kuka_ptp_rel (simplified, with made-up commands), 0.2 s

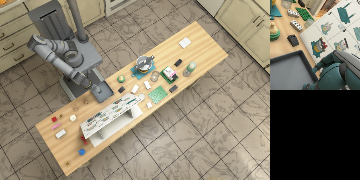R joints 104 38 105 129 -29 39 -6, 397 2 111, -17 7 -98, 91 40 -13, 16, tips 13 19 104, 13 60 106, 5 36 62. Torso joints 526. Base. Camera 871 -134 1500, -22 24 -95, 59 80 7

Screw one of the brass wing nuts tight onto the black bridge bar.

PTP_REL {A1 5.72, A2 5.94, A3 -2.00, A4 0.93, A5 -5.32, A6 -0.70, A7 -9.40}
